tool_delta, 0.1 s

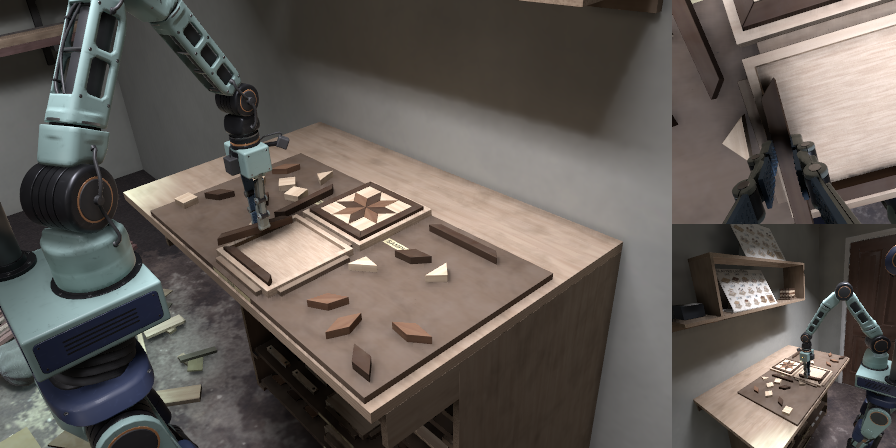R -237 662 1196, 1 100 0, 59 -1 -81, 18. Base. Camera 736, -5 50 86, 100 10 0

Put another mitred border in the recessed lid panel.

R499502503500501500492 B500500500
